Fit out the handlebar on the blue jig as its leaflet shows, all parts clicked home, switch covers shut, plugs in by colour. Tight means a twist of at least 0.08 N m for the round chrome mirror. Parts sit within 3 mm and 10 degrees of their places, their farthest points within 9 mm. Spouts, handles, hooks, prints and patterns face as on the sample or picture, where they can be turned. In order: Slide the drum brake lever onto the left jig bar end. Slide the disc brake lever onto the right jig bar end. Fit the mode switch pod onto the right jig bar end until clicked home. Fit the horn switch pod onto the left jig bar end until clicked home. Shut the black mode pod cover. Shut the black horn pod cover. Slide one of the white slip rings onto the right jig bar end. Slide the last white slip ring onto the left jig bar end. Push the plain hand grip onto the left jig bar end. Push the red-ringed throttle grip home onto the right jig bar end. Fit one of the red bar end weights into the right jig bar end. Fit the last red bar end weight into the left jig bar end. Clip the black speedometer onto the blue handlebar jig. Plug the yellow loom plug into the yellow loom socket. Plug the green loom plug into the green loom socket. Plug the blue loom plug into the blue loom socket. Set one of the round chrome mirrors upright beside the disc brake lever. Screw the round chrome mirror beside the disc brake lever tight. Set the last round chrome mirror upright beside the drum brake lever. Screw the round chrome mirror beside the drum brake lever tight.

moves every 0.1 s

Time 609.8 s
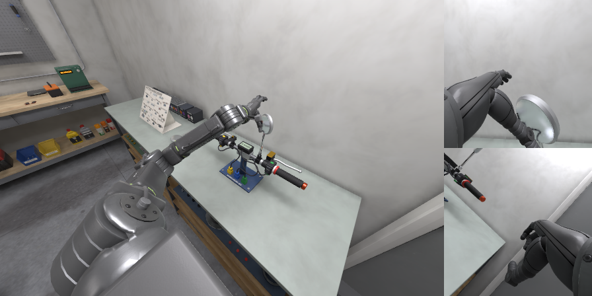C539 R596637253531577556538436567032t512509591i513569591m505536562r492534555l482532550e596584149 L545576387567568530476557421081t513531589i518390589m504390591r490389588l474396571e446594336 E543540

L504493504514506519500
L504493503514507519500
L504493503513506519500
L504494503513506518500
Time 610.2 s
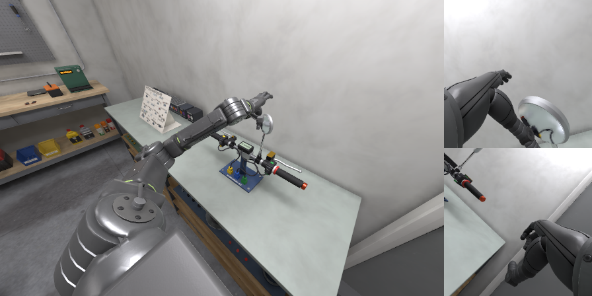C539 R596637253531577556538436567032t512509591i513569591m505536562r492534555l482532550e596584149 L546574389553576537458562434081t513531589i518390589m504390591r490389588l474396571e447587339 E543540

L504495503511505515500
L503496502509504512500
hold
hold
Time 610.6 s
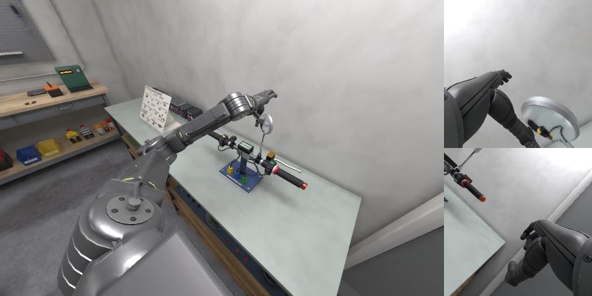C539 R596637253531577556538436567032t512509591i513569591m505536562r492534555l482532550e596584149 L547573390544579543445562443081t513531589i518390589m504390591r490389588l474396571e449584341 E543540

L499499499501501501500
L499499499
hold
hold
